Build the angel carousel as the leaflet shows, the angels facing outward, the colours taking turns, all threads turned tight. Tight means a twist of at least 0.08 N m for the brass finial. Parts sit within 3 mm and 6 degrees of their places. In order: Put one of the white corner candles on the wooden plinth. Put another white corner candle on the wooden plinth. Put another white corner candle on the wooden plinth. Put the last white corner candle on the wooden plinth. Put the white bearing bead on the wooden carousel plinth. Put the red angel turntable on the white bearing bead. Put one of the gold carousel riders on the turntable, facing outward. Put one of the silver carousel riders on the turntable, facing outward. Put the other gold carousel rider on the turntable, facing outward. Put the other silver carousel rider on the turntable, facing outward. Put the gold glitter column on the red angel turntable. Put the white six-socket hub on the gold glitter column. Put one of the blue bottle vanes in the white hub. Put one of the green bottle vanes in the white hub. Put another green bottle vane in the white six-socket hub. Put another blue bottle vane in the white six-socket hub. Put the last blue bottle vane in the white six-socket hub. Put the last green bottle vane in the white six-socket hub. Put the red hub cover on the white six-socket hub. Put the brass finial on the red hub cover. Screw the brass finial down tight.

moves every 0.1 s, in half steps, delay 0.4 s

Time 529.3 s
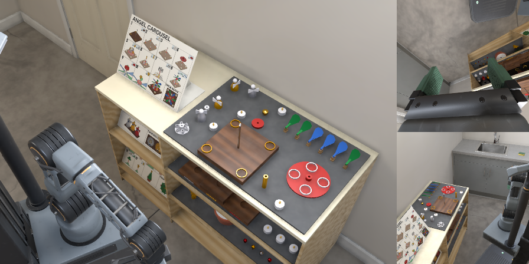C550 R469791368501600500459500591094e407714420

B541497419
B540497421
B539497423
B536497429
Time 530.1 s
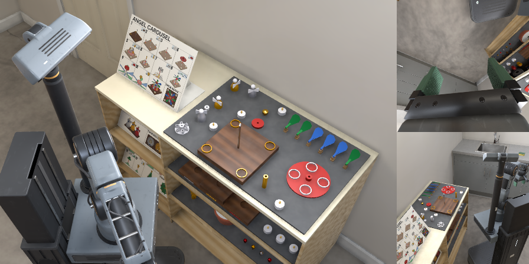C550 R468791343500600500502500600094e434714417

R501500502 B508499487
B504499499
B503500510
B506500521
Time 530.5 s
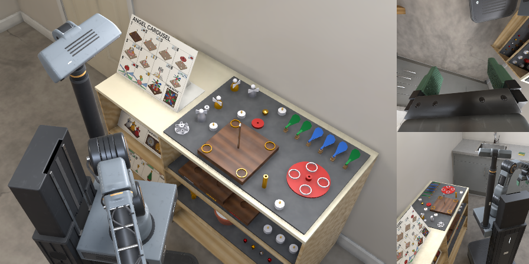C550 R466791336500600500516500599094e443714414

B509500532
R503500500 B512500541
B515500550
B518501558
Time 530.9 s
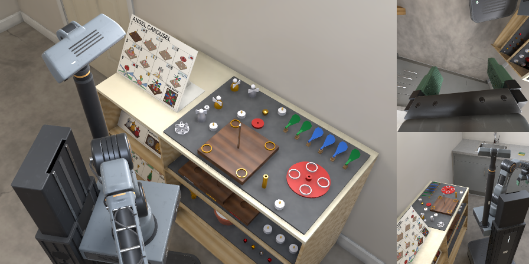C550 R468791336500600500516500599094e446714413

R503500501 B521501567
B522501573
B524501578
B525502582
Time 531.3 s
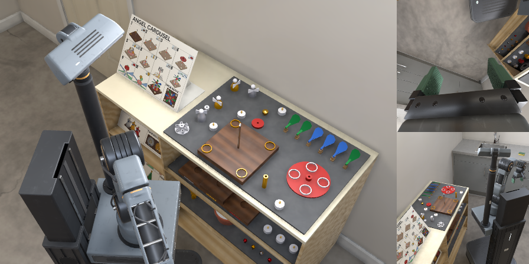C550 R484791341501600500504500600094e452714414

B527502586
B527502587
R500500502 B527502587
B526502586
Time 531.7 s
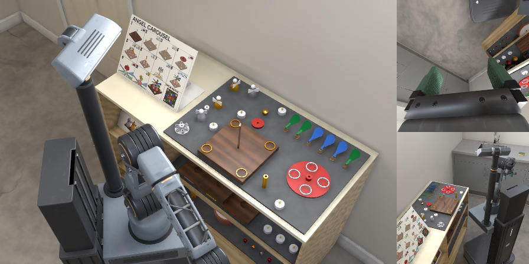C550 R511791354501600500483500599094e463714419

B526502584
B525502579
B523502574
B521502567
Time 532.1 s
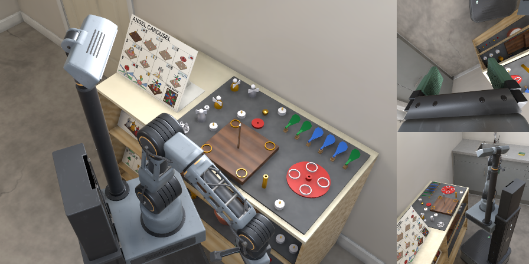C550 R538791376500600500460500591094e475714427

B519502560
R500500498 B516501551
B513501541
B510501531
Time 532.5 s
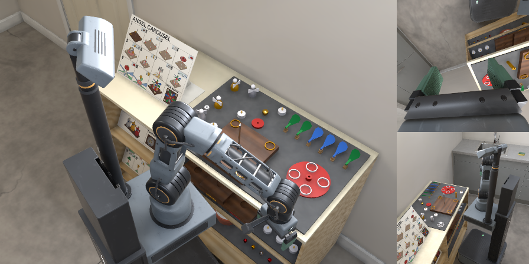C550 R556791401500600500440500580094e485714437

B507501522
B504501512
R499500497
hold
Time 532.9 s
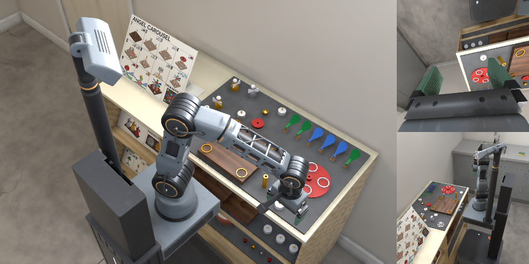C550 R565791418500600500430500571094e489714445

hold
hold
hold
R502516511500502500460 B500500500
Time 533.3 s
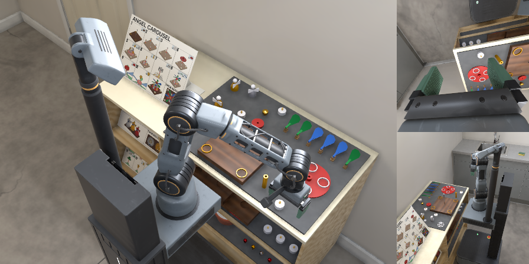C550 R567791422500600500427500569094e491714448

R503536527500504500460
R507564547500508500460
R508586560500510500500
R509602571500512500500
R510610578500514500500
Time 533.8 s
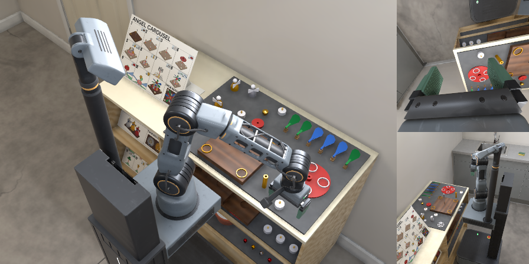C550 R567792423501600500428500569094e491715448

R510612580500514500500
R510612580500514500500
R509606575501512498465
R508596567501512498500
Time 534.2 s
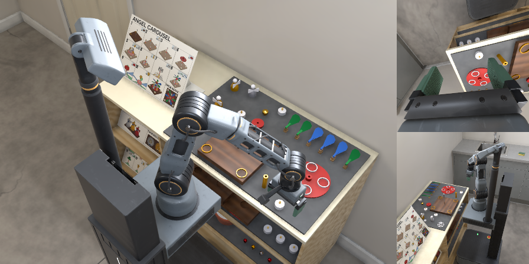C550 R569809435500600500433500574094e497716448

R505574544
R505552523503504499500
R504526508
R502508501500502500500
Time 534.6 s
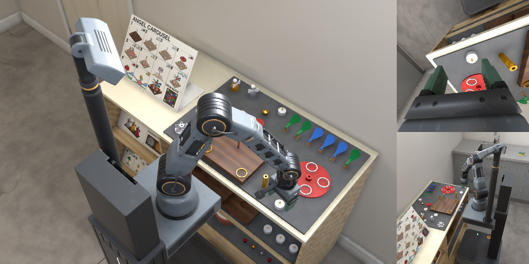C550 R570832451500600499440500580067e512721451

hold
R500498500500500500500
hold
R500500500
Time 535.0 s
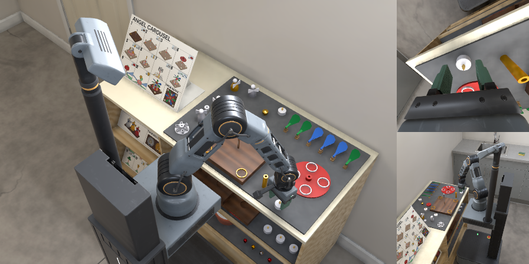C550 R571844457500600500444500583050e521726454

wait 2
R505508504
R510518508
R512528508
R508534507
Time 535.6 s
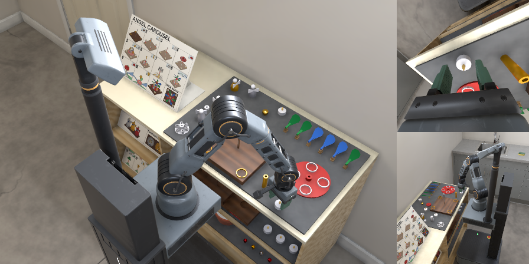C550 R571844457500600500444500583050e521726454

R505532504
R502526501
R500514500
hold
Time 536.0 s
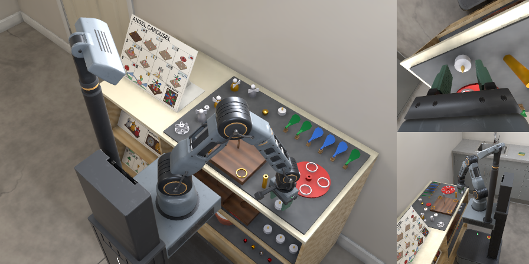C550 R573848458500600500444500583050e524728455

hold
R500500500500500500481
hold
hold
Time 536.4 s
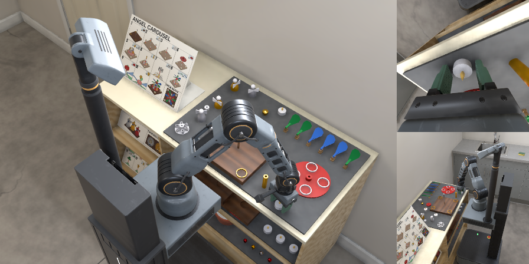C550 R574853459500600500444500583050e528731455

hold
hold
hold
hold
R500500500500500500496
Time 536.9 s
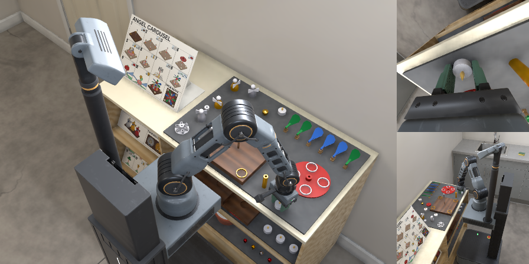C550 R574853459500600500444500583035e528731455

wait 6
R500484500
R497466501
R490452509
R480444520
R466428535
R451418548
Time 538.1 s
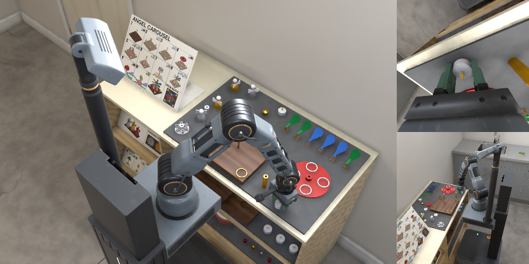C550 R574851459500600500444500583035e528731455

R435428564
R421452578
R414486586
R414516586
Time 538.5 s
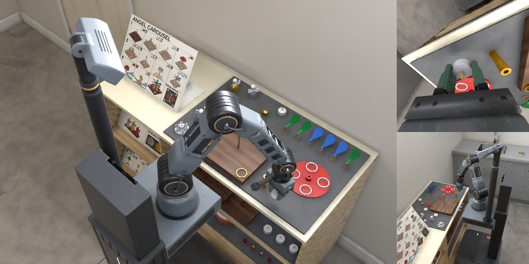C550 R568838464500600500444500583035e517724456

R422540576
R435552562
R458550540
R479540522
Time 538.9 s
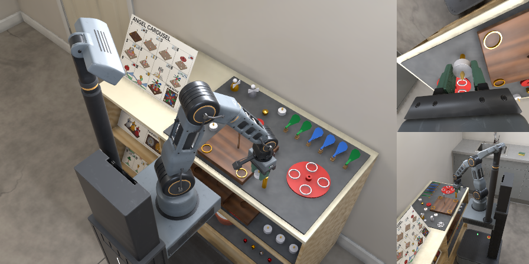C550 R552830480500600499444501583035e500717459

R493522508
R497508501
hold
R500500500
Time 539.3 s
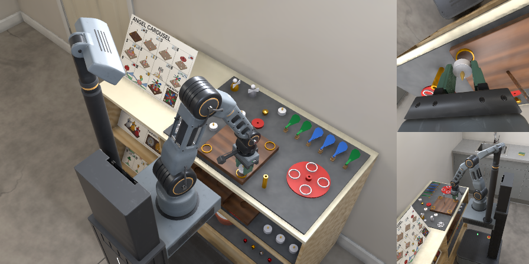C550 R540839491500600499444500583035e501718466

hold
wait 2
R500512500
R500522500
R500526500
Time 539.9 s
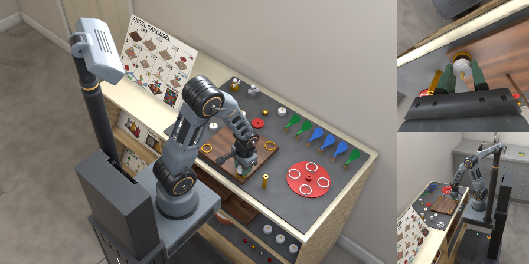C550 R540841492500600500444500583035e503719468

R502520501
R500510500
hold
R500500500
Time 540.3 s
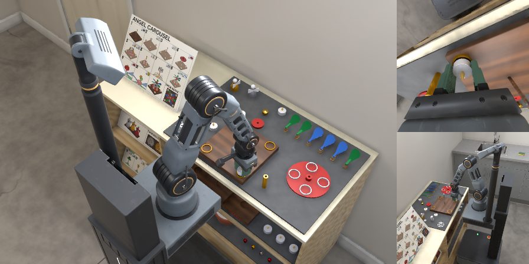C550 R540844492500600500444500583035e505720469

hold
R500500500500500500511
hold
hold
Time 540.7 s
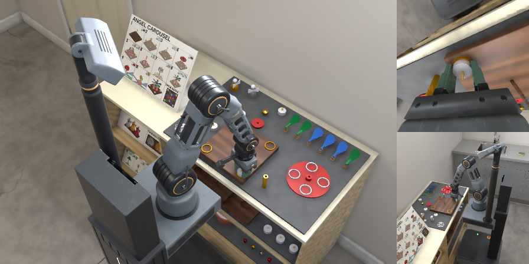C550 R540846492500600500444500583035e507721470

hold
hold
hold
hold
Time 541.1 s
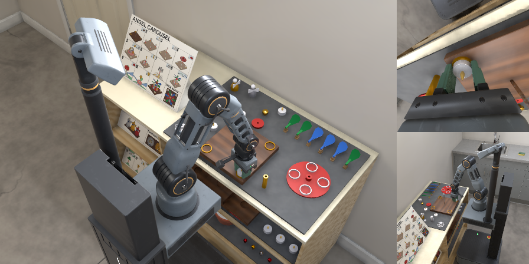C550 R540846492500600500444500583039e507721470

hold
R500482500
R503464503500500500505
R521458514501500498500
R545466529
R575482550501498496500
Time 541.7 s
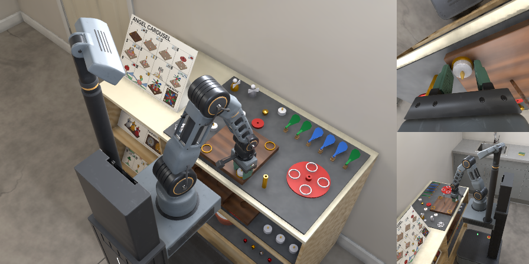C550 R540846492500600500444500583046e507721470

R597496567504496495500
R606504578505496493500
R602506588505498493500
R592506599505498493500
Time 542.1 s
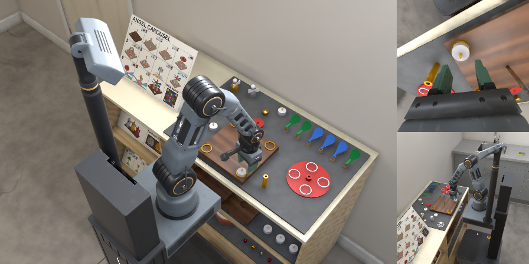C550 R546838496501600500444500583051e504719468

R584506609505496491500
R576504614505496491500
R568504620507496492500
R556506624507498492500
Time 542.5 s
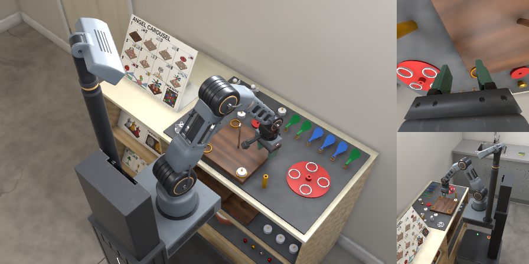C550 R567839513505600503442500582051e515727476

R545506629505498493500
R531506632505496493500
R520506635507496492500
R512504627507496492500
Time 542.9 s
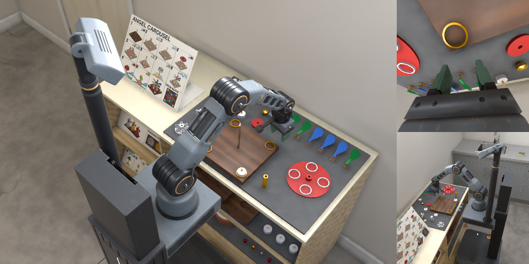C550 R582839537510599507440500580051e524739488

R506504613505498493500
R504514578504498495500
R504524542
R505518517
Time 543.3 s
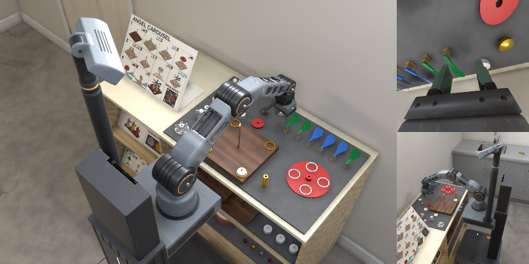C550 R588840564514598510438500579051e527755501

hold
hold
hold
hold
